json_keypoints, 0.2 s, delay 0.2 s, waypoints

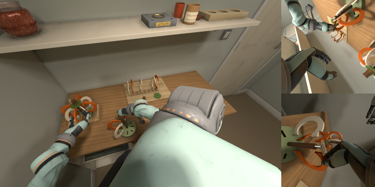R 318 -303 162, 40 -42 -81, 71 70 -1, 2, tips 14 30 105, 18 44 106, 4 44 106. L 410 -109 306, 90 -36 -25, 38 92 2, 35, tips 12 -15 104, 18 -63 105, 3 -63 105. Base. Head -57 49. Camera 34 -66 750, 36 -55 -76, -84 -55 0
{"right": {"points": [270.1, -252.4, 259.2, 310.5, -310.4, 161.7, 325.8, -295.3, 161.4], "thumb": [13.6, 29.7, 105.4], "index": [18.2, 43.8, 106.0], "middle": [4.0, 43.9, 106.3]}, "left": {"points": [302.5, -65.2, 335.5, 420.7, -83.4, 306.0, 399.6, -134.5, 305.1], "thumb": [12.5, -15.1, 104.2], "index": [17.7, -63.3, 105.1], "middle": [3.5, -62.9, 105.0]}, "base": [0.0, 0.0, 0.000], "head": [-0.994, 0.855]}

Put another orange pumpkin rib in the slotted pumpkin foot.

{"right": {"points": [270.0, -252.5, 250.0, 310.9, -309.9, 152.4, 325.2, -295.9, 152.2], "thumb": [15.4, 41.3, 102.1], "index": [17.6, 39.4, 104.1], "middle": [4.1, 40.4, 104.6]}, "left": {"points": [303.0, -65.2, 334.9, 421.4, -83.6, 306.1, 400.1, -134.9, 304.9], "thumb": [12.4, -14.9, 104.2], "index": [17.7, -64.4, 105.5], "middle": [3.5, -63.5, 105.9]}, "base": [0.0, 0.1, 0.001], "head": [-0.984, 0.853]}
